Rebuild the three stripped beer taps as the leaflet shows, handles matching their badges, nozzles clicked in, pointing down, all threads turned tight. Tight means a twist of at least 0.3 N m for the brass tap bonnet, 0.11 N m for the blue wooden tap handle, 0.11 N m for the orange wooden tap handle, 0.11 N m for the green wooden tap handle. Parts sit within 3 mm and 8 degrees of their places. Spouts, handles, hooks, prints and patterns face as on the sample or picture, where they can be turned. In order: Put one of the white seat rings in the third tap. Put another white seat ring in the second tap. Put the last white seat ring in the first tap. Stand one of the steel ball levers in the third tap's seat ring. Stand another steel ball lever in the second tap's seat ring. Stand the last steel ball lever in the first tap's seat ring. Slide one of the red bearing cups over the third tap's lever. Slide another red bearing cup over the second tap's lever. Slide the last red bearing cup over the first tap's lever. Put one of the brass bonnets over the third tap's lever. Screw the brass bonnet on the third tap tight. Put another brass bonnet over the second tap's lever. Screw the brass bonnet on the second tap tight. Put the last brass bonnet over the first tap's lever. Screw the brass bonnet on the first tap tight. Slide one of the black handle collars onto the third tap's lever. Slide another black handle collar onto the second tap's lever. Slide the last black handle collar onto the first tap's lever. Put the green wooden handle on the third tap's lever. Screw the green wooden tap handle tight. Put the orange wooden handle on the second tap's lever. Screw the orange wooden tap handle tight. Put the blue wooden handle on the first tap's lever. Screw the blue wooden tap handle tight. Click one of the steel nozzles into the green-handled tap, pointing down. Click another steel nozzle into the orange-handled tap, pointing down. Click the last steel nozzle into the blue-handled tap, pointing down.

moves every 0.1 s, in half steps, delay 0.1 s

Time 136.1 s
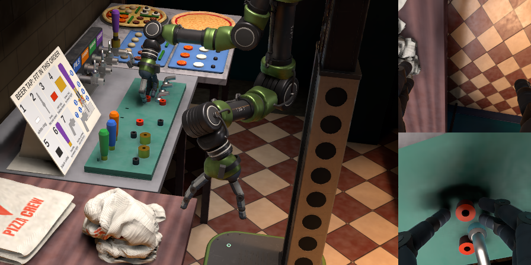C530 R465742739501600500531500595036t500473646i512526646m488525646e551672730 L521721545488598485599510487126t500575645i512426647m488426647e564674623

hold
Rt500504500i500496500m500496500
Rt500505500i500495500
Rt500505500m500495500
Rt500505500i500495500m500495500
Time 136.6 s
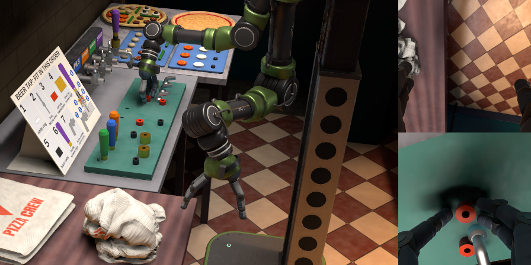C530 R465742739501600500531500595028t500477646i512522646m488522646e551672730 L521721545488598485599510487126t500575645i512426647m488426647e564674623

Rt500505500i500495500m500496500
Rt500505500i500495500m500496500
Rt500505500i500495500m500495500
Rt500501500i500495500
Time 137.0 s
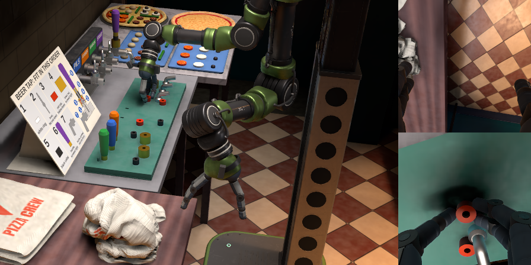C530 R465742739500600500531500595019t500482646i512518647m488518647e551672730 L521721545488598485599510487126t500575645i512426647m488426647e564674623

Rt500502499i500499499m500499499
Rt500506498i500497499m500498499
R503498501t500507497
R503486501i500496499m500497499
